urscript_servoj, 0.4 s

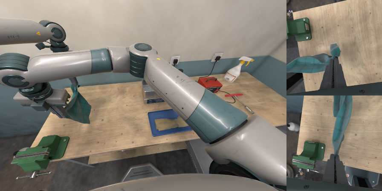R joints 94 -22 -83 86 84 -86 108, 415 334 1186, 10 20 -97, 1 -98 -20, 2. L joints 118 41 -122 91 -70 87 -48, 623 335 1205, -11 12 -99, 99 1 -11, 2. Torso joints 859. Base. Head -8 48. Camera 135 -7 1582, 66 -10 -75, -14 -99 0
servoj([1.6453, -0.3777, -1.4536, 1.4986, 1.4702, -1.4998, 1.8789]) # right
rq_move(251) # right
servoj([2.0663, 0.7185, -2.1239, 1.5943, -1.2207, 1.5243, -0.8352]) # left
rq_move(250) # left
set_torso([0.859])
set_base([0.000, 0.000, 0.0000])
set_head([-0.1401, 0.8391])

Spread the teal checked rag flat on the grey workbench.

rq_move(246) # right
servoj([2.0028, 0.8584, -2.0248, 1.5356, -1.0752, 1.4585, -0.9942]) # left
rq_move(249) # left
set_base([0.000, 0.000, 0.0004])
